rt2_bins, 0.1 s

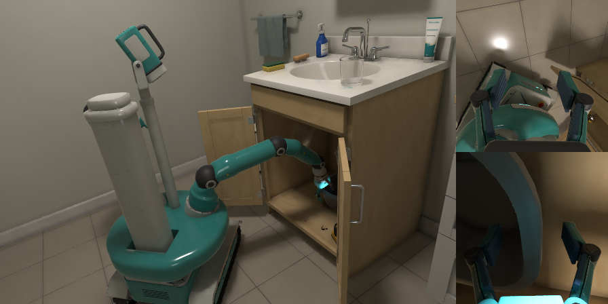R 426 -693 196, 17 -16 -97, -64 73 -23, 75. L 445 305 554, 21 -24 -95, 53 -79 32, 65. Camera -987 -673 1185, 85 30 -43, 26 -96 -14

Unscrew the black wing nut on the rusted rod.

0 127 129 128 128 130 128 57 128 128 128 128 128 128 81
